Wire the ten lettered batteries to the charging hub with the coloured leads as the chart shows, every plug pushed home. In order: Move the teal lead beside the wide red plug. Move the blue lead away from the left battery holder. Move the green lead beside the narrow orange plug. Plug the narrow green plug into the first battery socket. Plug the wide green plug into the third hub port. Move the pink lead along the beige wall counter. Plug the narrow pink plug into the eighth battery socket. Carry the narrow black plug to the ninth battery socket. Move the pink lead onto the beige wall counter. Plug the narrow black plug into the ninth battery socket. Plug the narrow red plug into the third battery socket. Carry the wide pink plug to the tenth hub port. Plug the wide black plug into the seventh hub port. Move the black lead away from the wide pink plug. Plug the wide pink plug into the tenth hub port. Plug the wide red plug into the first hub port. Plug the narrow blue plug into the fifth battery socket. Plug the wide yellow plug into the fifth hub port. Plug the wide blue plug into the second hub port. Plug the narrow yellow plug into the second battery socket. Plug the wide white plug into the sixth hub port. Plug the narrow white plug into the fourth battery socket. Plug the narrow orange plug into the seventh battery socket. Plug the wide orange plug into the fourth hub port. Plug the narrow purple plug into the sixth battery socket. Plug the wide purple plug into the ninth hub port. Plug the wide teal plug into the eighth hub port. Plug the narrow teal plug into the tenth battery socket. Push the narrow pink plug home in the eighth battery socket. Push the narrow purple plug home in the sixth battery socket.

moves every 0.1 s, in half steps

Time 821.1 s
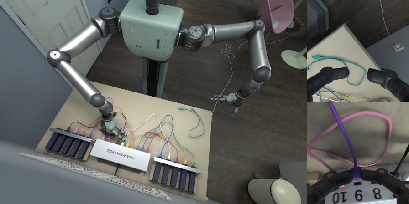C562 R445734311496590457598494479010t500484629i523598634m500511631r477603628e392638382 L630710350480597486558500418025t500522629i523397629m500480631r477400631e649622431

R498500500
R497500491504502503500
R496498487509504507500
R496496485
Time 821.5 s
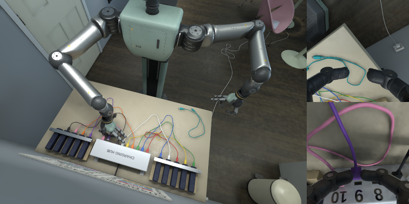C562 R445734308493592461597498477010t500484629i523598634m500511631r477603628e395638380 L630710350480597486558500418025t500522629i523397629m500480631r477400631e649622431

R498498488
R494498489
R494498489500500500500e507492493
R494496485500498500500
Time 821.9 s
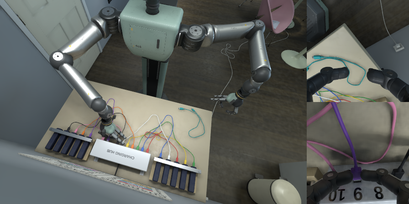C562 R444734306493592462598498478010t500484629i523598633m500511631r477603628e397637378 L630710350480597486558500418025t500522629i523397629m500480631r477400631e649622431

R491496480500496500500
R490496476
R490496472
R490496472
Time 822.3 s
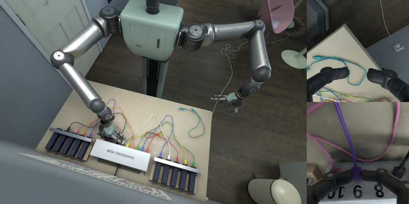C562 R443734304494593463598499481010t500484629i523599632m500511631r477603628e398637378 L630710350480597486558500418025t500522629i523397629m500480631r477400631e649622431

R492496474
hold
R493496481
R493496483
R494496487
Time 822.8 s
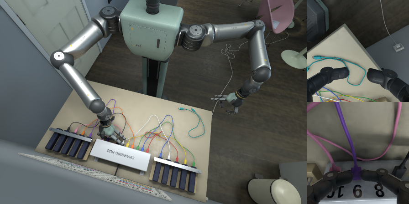C562 R443734304494593463598499481010t500484629i523600632m500511631r477603628e398637377 L630710350480597486558500418025t500522629i523397629m500480631r477400631e649622431

hold
hold
hold
R497496493t500502500i500503497m500488493r500499501 L487480504500502500500e498486502
